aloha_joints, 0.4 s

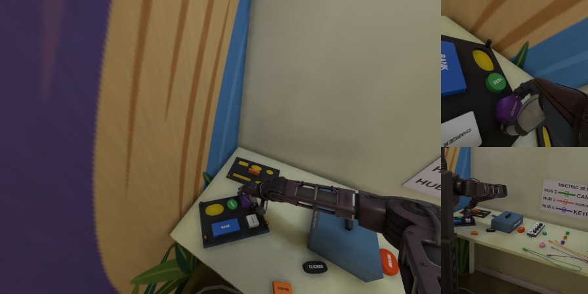R joints 77 31 -109 99 59 -31 24, 477 7 817, 0 0 -100, 51 86 0, 44, tips 12 11 104, 20 68 105, 5 68 105, -9 36 47, -18 35 43. Torso joints 664. Base. Camera 133 22 1394, 73 21 -65, 28 -96 0
[1.347, 0.546, -1.901, 1.720, 1.030, -0.550, 0.415, 0.55, 0.012, 0.011, 0.104, 0.020, 0.068, 0.105, 0.005, 0.068, 0.105, -0.009, 0.036, 0.047, -0.018, 0.035, 0.043, 0.664, 0.000, 0.000, 0.000]

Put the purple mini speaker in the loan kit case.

[1.340, 0.545, -1.901, 1.715, 1.023, -0.547, 0.416, 0.58, 0.012, 0.009, 0.104, 0.020, 0.070, 0.105, 0.005, 0.070, 0.105, -0.009, 0.036, 0.047, -0.018, 0.035, 0.043, 0.664, 0.000, 0.000, 0.000]
